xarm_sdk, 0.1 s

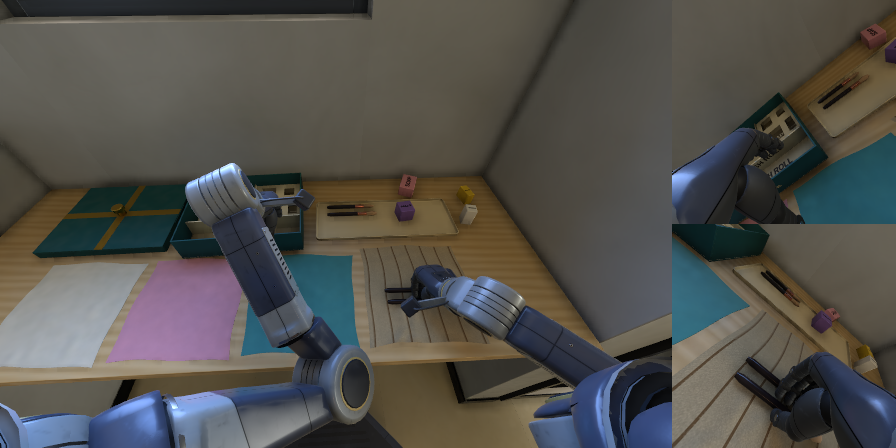R 369 -216 859, 1 0 -100, 100 5 1, 12, tips 15 32 125, 21 60 125, 4 59 125, -12 57 121, -27 57 109. L 482 113 989, 0 0 -100, -100 0 0, 96, tips 15 12 123, 21 -106 124, 4 -106 125, -13 -107 122, -28 -104 102. Base. Camera 111 -6 1416, 67 -3 -74, -5 -100 0
right.set_servo_cartesian([369.3, -215.6, 859.0, 179.6, 0.1, 92.8])
right.set_gripper_position(110)
right.move_thumb(15.0, 32.4, 124.8)
right.move_index(20.8, 60.2, 125.4)
right.move_middle(3.6, 59.5, 124.9)
right.move_ring(-11.5, 57.3, 121.3)
right.move_little(-27.3, 56.6, 109.3)
left.set_servo_cartesian([481.7, 113.2, 988.7, 179.9, 0.1, -90.0])
left.set_gripper_position(850)
left.move_thumb(15.0, 12.0, 123.1)
left.move_index(21.1, -105.7, 124.2)
left.move_middle(4.0, -106.2, 125.3)
left.move_ring(-12.5, -106.9, 121.5)
left.move_little(-28.1, -104.4, 102.2)
base.move(0.0, 0.0, 0.0)

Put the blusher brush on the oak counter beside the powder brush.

right.set_servo_cartesian([369.3, -215.5, 862.3, 179.6, 0.1, 92.8])
right.set_gripper_position(114)
right.move_thumb(14.9, 32.2, 124.8)
right.move_index(20.8, 59.8, 125.3)
right.move_middle(3.7, 60.0, 125.0)
right.move_ring(-11.4, 57.5, 121.3)
right.move_little(-27.2, 56.6, 109.3)
left.set_servo_cartesian([481.7, 113.3, 988.8, 179.8, 0.1, -90.0])
